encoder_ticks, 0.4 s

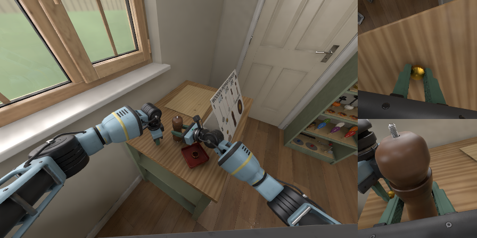R joints 55 20 -42 89 -121 32 -25, 608 -11 80, 58 75 -33, 79 -61 0, 46. L joints 91 15 -79 64 -112 85 162, 584 103 16, 0 1 -100, 92 40 0, 23. Torso joints 431. Base. Camera 183 -4 566, 72 -3 -69, -4 -100 0
2673,2275,1567,3056,670,2410,1761,46,3081,2219,1154,2782,769,3021,3889,23,431,0,0,2048

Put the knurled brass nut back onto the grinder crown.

2674,2275,1567,3055,670,2411,1762,36,3138,2214,1180,2816,802,3095,3909,0,432,0,0,2048
